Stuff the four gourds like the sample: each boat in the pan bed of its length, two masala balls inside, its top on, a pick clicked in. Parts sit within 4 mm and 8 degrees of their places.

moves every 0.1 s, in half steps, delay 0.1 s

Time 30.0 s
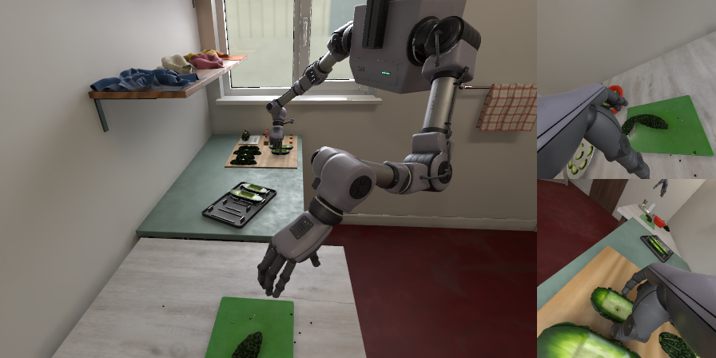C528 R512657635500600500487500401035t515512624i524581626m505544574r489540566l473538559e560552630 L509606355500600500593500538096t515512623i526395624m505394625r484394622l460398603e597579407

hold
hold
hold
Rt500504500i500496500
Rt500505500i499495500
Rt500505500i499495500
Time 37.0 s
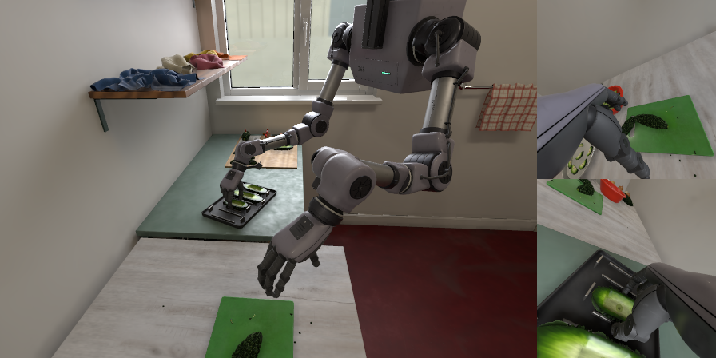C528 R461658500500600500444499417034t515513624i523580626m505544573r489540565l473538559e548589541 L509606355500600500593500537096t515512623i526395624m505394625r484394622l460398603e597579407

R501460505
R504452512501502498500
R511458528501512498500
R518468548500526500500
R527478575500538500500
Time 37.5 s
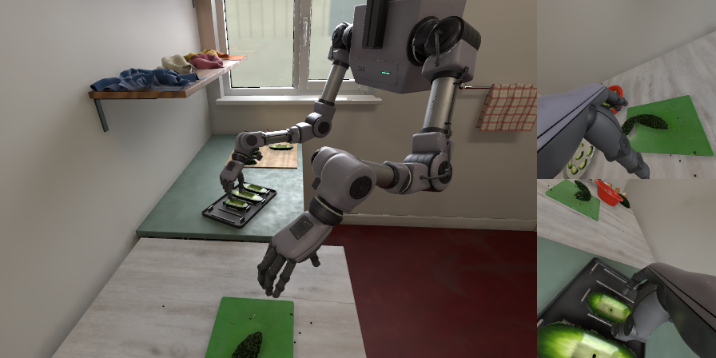C528 R462647504500600500440500420034t515513624i523580626m505544574r489540566l473538560e554592544 L509606355500600500593500537096t515512623i526395624m505394625r484394622l460398603e597579407

R535484596500548500500
R540490611500556500500
R542494619500560500500
R545498623501560498500
R542500619500560500500
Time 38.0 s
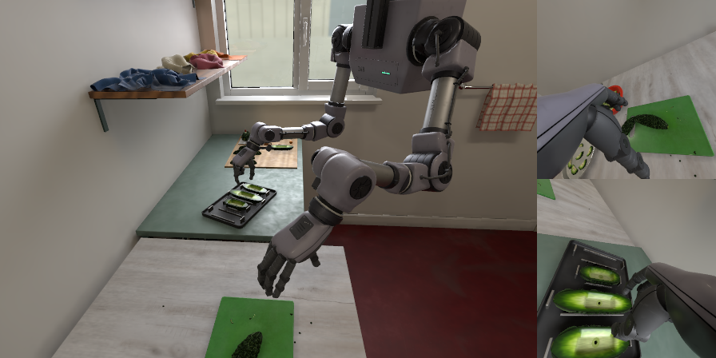C528 R472644530500600499410500456034t515513624i523580626m505544574r489540566l473538560e573595562 L509606355500600500593500537096t515512623i526395624m505394625r484394622l460398603e597579407

R543500622500562500500
R545502623502562501500
R543502622503560499500
R543502622503560499500
R543500625500562500500
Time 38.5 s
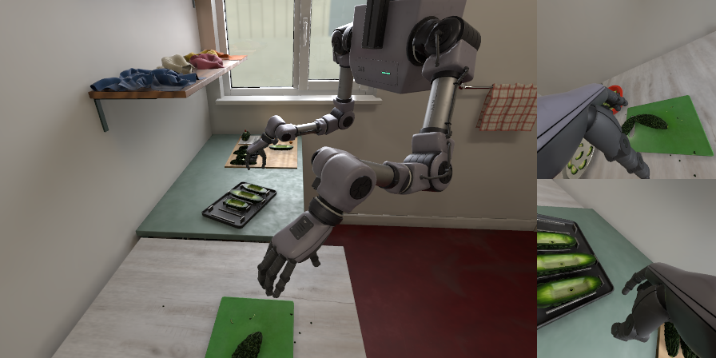C528 R483644561500600500400500508034t515513624i523580626m505544574r489540566l473538560e587590584 L509606355500600500593500537096t515512623i526395624m505394625r484394622l460398603e597579407

R543500622500562500500
R543502622503560499500
R541502621503560499500
R543502625503560499500
R543502625500562500500
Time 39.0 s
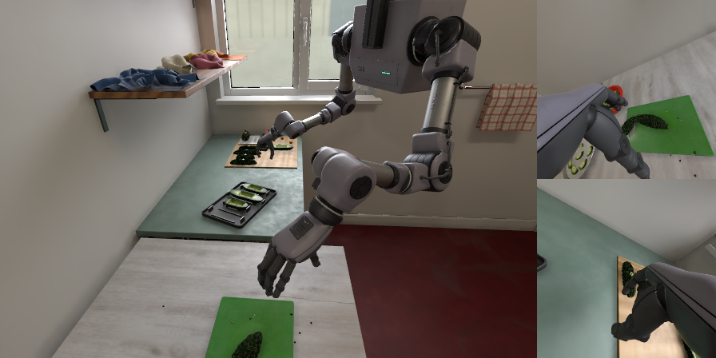C528 R494644593500600500419500559034t515513624i523580626m505544574r489540566l473538560e591577608 L509606355500600500593500537096t515512623i526395624m505394625r484394622l460398603e597579407

R544502620500560500500
R543500622501560498500
R541500621501560498500
R542500624501562498500
R542502619501560498500
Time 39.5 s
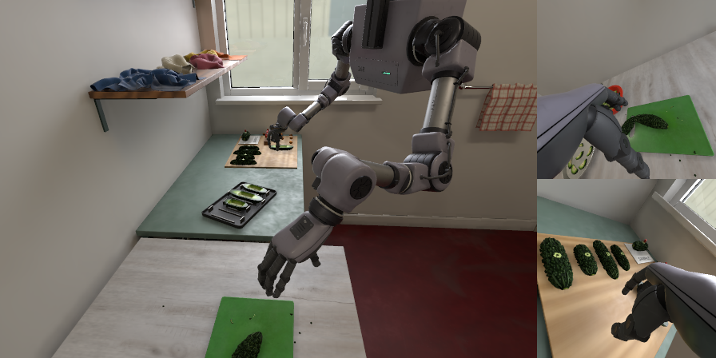C528 R506644624499600499461500592034t515513624i523580626m505544574r489540566l473538560e584557628 L509606355500600500593500537096t515512623i526395624m505394625r484394622l460398603e597579407

R541504617501558498500
R536506602501550498500
R531508584501542498500
R521514555501528498500
R511518532501516498500
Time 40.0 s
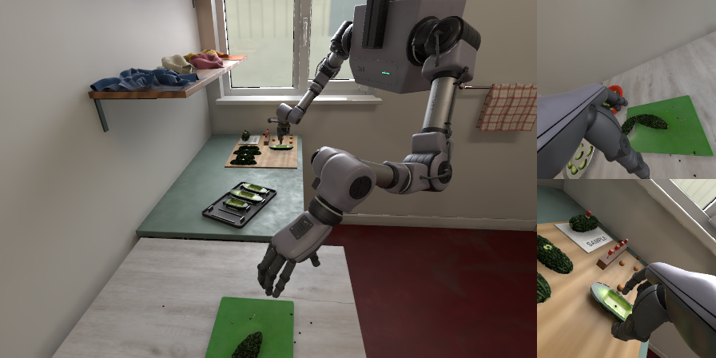C528 R515646650500600500505500600034t515513624i523580626m505544574r489540566l473538560e576545635 L509606355500600500593500537096t515512623i526395624m505394625r484394622l460398603e597579407

R504514512500506500500
hold
hold
R500500500
hold
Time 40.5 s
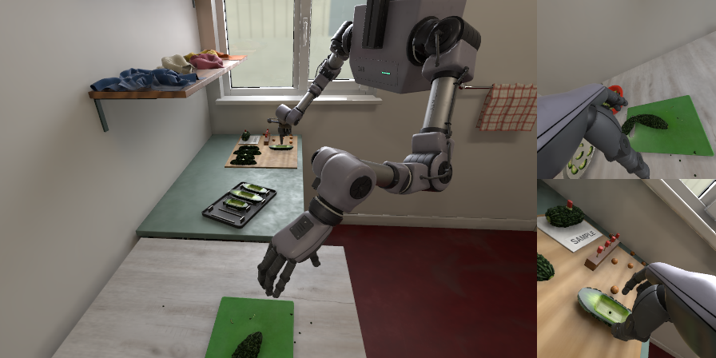C528 R516648653500600500510500600034t515513624i523580626m505544574r489540566l473538560e577547634 L509606355500600500593500538096t515512623i526395624m505394625r484394622l460398603e597579407

hold
hold
R499514502t500499500i500501500
R499530502
R501538498
R499534497
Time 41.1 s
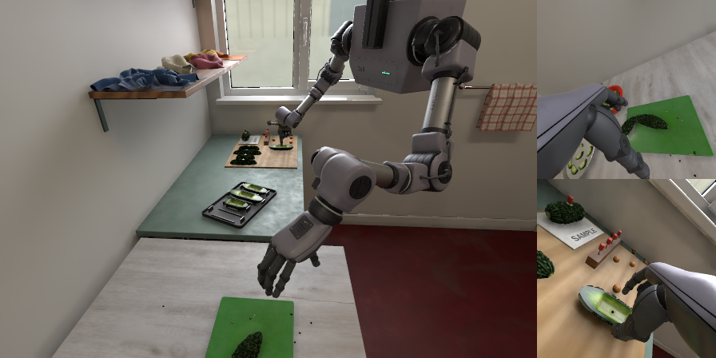C528 R516653653500600499510501600035t515512624i524580626m505544574r489540566l473538560e580555630 L509606355500600500593500538096t515512623i526395624m505394625r484394622l460398603e597579407

R498528496502500501500
R500524493
R500514493
hold
hold
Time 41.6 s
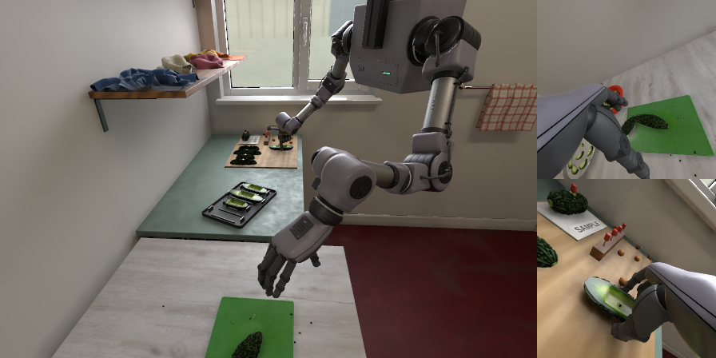C528 R516658652500600500510500600035t515512624i524581626m505544574r489540566l473538560e581562625 L509606355500600500593500538096t515512623i526395624m505394625r484394622l460398603e597579407

R500500500
Rt500502500i500498500
Rt500505500i499495500
hold
Rt500504500i499495500
Rt500504500i500498500
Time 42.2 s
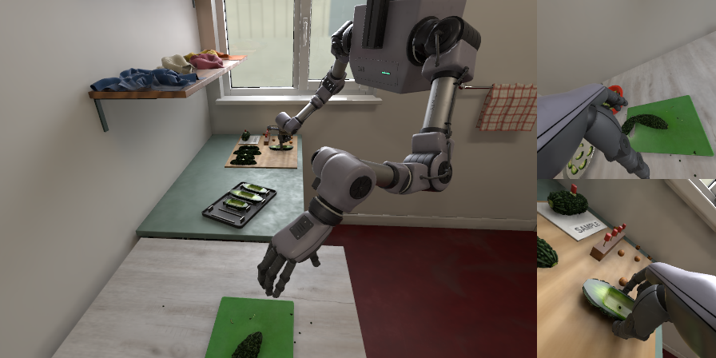C528 R516658652500600500510500600029t515516625i523577626m505544574r489540566l473538560e581562625 L509606355500600500593500537096t515512623i526395624m505394625r484394622l460398603e597579407

Ri500495499
Rt501509499i499490498m500500497r500500497l500500498
Rt502514498i499485497
R500496500m500500497r500500497l500500497
R500480500t502516497i499485497m500500497r500500497
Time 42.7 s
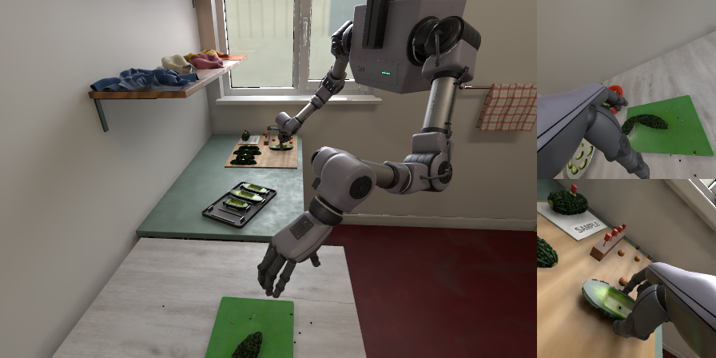C528 R516657652500600500510500600026t514518625i523574625m505544571r489540563l473538557e581562625 L509606355500600500593500538096t515512623i526395624m505394625r484394622l460398603e597579407

R498460499500498500500m500500497l500500498
R495448490500490500500m500500497r500500497l500500498
R488444469500478500500m500500497r500501497l500500498
R477450434498464499500
R465460404499454497500m500500497r500501498l500501498
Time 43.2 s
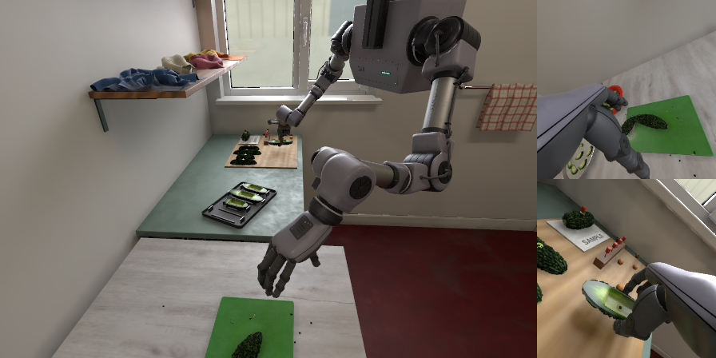C528 R513645645499600500495500600025t514519624i523574625m505544566r488541558l473538554e578547635 L509606355500600500593500537096t515512623i526395624m505394625r484394622l460398603e597579407

R457476385498448499500
R455486377500446500500m500501497r500501498l500501498
R453494373500444500500
R453498373500444500500
R453500373499444502500r500501499l500501499
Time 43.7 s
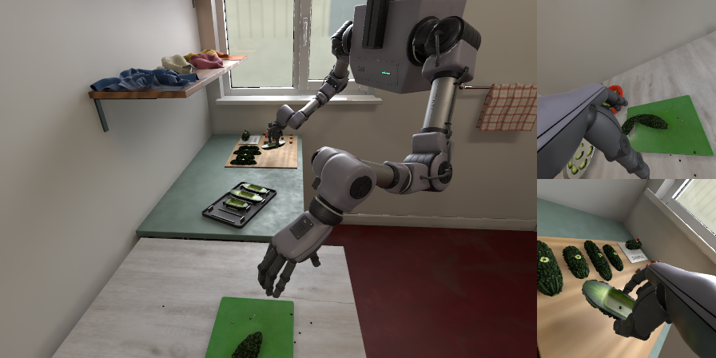C528 R501641614501600501449500586026t514519624i523574625m505545563r488542556l472539552e587566621 L509606355500600500593500538096t515512623i526395624m505394625r484394622l460398603e597579407

R453500373499444502500
R454502376499444502500
R452502375498444499500
R451502372498442499500
R450500374499442502500
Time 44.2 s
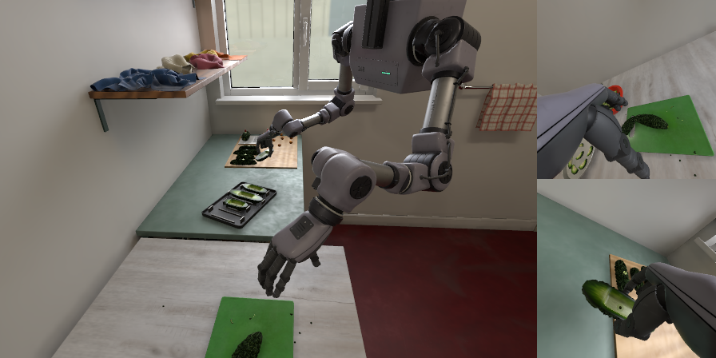C528 R489641581501600500413500550026t514519624i523574625m505545563r488543555l472540551e588586594 L509606355500600500593500538096t515512623i526395624m505394625r484394622l460398603e597579407

R454500376499444502500
R453500373500444500500
R453500373498444499500
R451500372497442501500
R454500376497442501500
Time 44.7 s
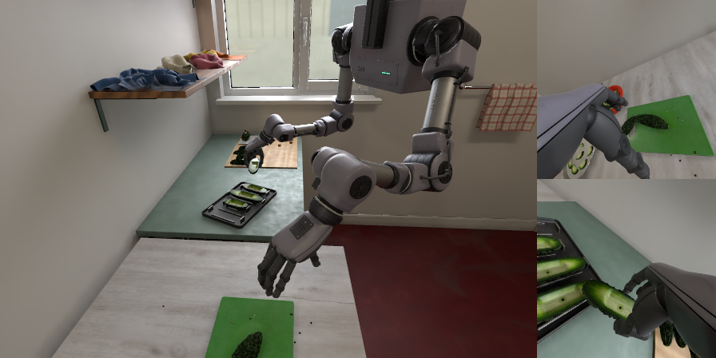C528 R476641548500600500400500502026t514519624i523574625m505545563r488543555l472540551e580595568 L509606355500600500593500538096t515512623i526395624m505394625r484394622l460398603e597579407

R454500376500444500500
R454500376500444500500
R452502375498444499500
R454502376498444499500
R452502375498442499500
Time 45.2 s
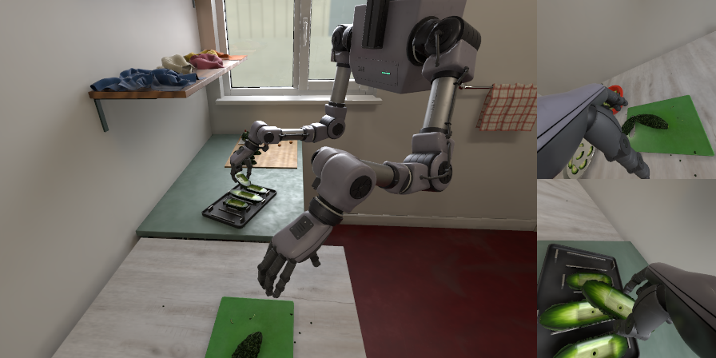C528 R464641516500600501412500453026t514519624i523574625m505545563r488543555l472540551e563594546 L509606355500600500593500538096t515512623i526395624m505394625r484394622l460398603e597579407

R453506373498442499500
R454510379500444500500
R460518396500452500500
R468528417498460499500
R482536449498472499500
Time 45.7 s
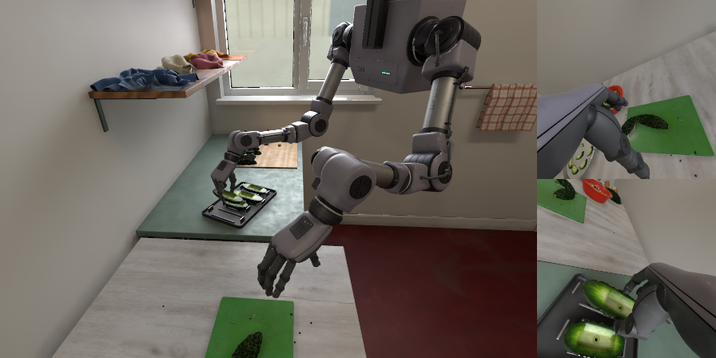C528 R453645487500600501442501418026t514519624i523574625m505545563r488543555l472540551e541583530 L509606355500600500593500538096t515512623i526395624m505394625r484394622l460398603e597579407

R494538480498484499500t504514498
R501528498500494500500
R501512503
hold
hold
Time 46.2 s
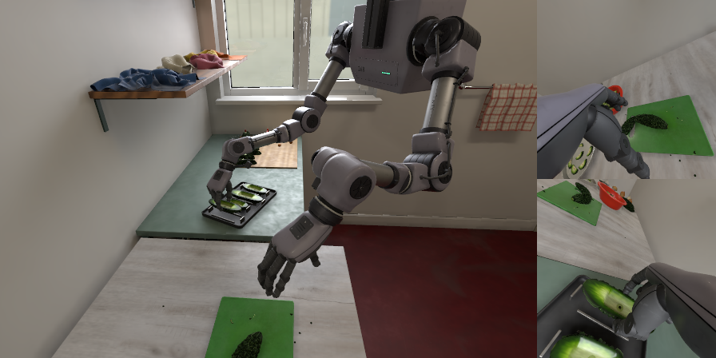C528 R452650484500600500448500414026t515518624i523574625m505545563r488543555l472540551e536580529 L509606355500600500593500537096t515512623i526395624m505394625r484394622l460398603e597579407

hold
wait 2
R502514501
R503526502500502500500t502515497
R502534504
R501532503500504500500
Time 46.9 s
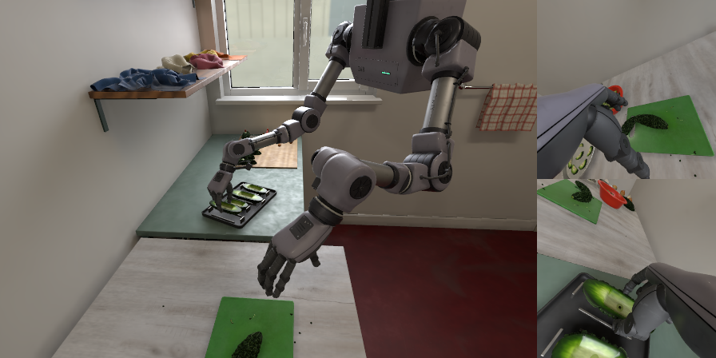C528 R452654484500600500448500415026t515518624i523574625m505545563r488543555l472540551e535580529 L509606355500600500593500538096t515512623i526395624m505394625r484394622l460398603e597579407

R500526500
R498518499
R500510500
hold
hold
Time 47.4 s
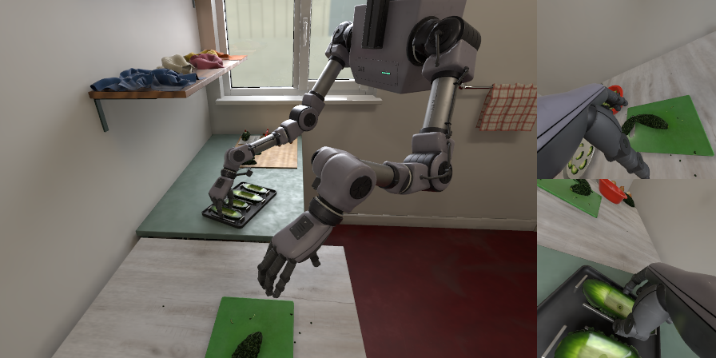C528 R452659484500600500447500415026t515518624i523574625m505545563r488543555l472540551e533578529 L509606355500600500593500538096t515512623i526395624m505394625r484394622l460398603e597579407

hold
Rt501511498i499489498
Rt500504500i499496500
Rt501500500i500501500
Rt501499500
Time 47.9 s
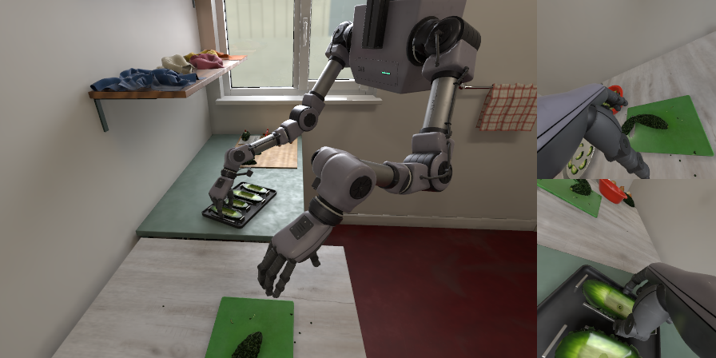C528 R452659484500600500447500415028t514517624i523575626m505545563r488543555l472540551e533578529 L509606355500600500593500537096t515512623i526395624m505394625r484394622l460398603e597579407

hold
Rt500499500i500500499
Rt500498500i500502500
Rt500496500i500504500
Rt500497500
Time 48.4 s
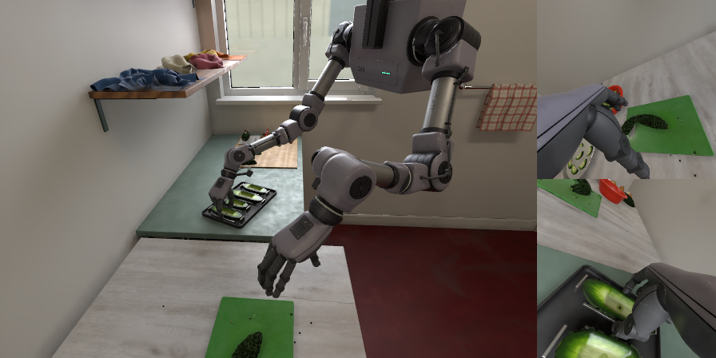C528 R452659484500600500447500415032t515514624i523578625m505545563r488543555l472540551e533578529 L509606355500600500593500538096t515512623i526395624m505394625r484394622l460398603e597579407

Ri500501500m500499504r500498504l500499503
Rt500501500m500499506r500499505l501498505
R500496500t500501500m500500506r500500506l501498506
R500490500m500500506r500499506
R500482500m500500505l500500503
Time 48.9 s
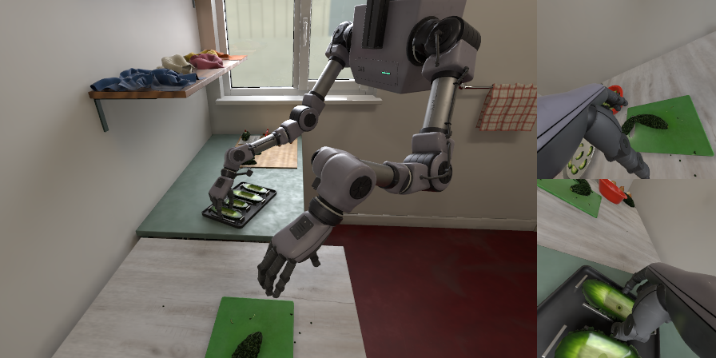C528 R452658484500600500447500416033t515513624i523579625m505544570r488541562l473538557e534579529 L509606355500600500593500537096t515512623i526395624m505394625r484394622l460398603e597579407

R500474500m500499504r500499504l500500502
R500460500
R501446503m500500501
R505432522
R510426548
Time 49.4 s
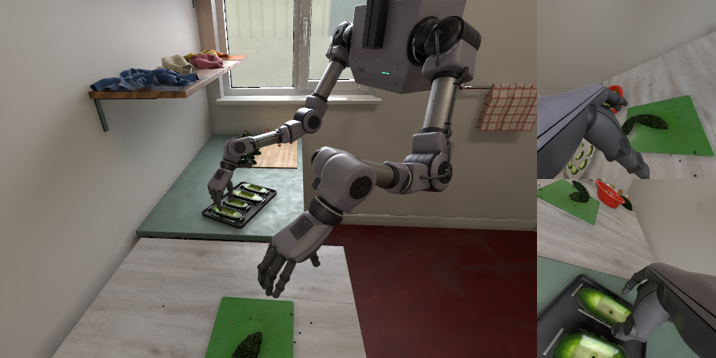C528 R453646486500600500446500416033t515513624i523579625m505543574r489541566l473538559e539582530 L509606355500600500593500537096t515512623i526395624m505394625r484394622l460398603e597579407

R517442583
R523462608
R526482619
R526494614498498499500
R522498602
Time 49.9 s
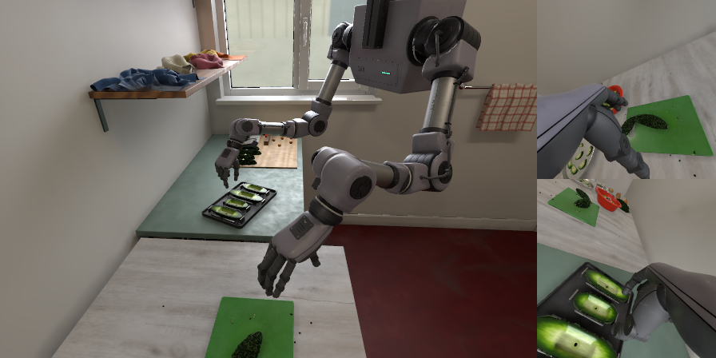C528 R459636512499600500447500415033t515513624i523579625m505544574r489541566l473538559e548590551 L509606355500600500593500537096t515512623i526395624m505394625r484394622l460398603e597579407

R517500580
R510500546
hold
hold
R498500499
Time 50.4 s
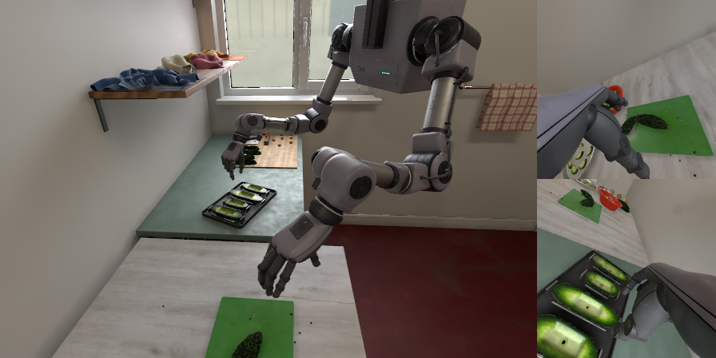C528 R461636522500600500447500415033t515513624i523579625m505544574r489541566l473538559e550591562 L509606355500600500593500538096t515512623i526395624m505394625r484394622l460398603e597579407

hold
hold
B499498500
B494491500
B486481500
